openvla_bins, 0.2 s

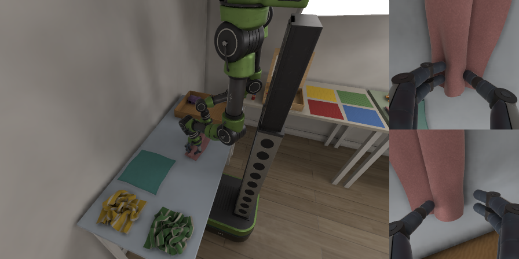R 55 22 1368, -21 66 72, -87 -47 18, 60, tips 0 -40 146, 12 38 147, -12 38 147. L -14 145 1240, -14 70 71, 88 42 -24, 26, tips 0 22 146, 12 -21 147, -12 -21 147. Base. Camera 1760, 0 -75 -66

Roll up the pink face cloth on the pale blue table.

127 131 132 120 139 116 123 128 128 128 128 128 128 128 128 128 128 128 128 128 128 128 50 128 128 128 128 128 128 128 128 128 128 128 128
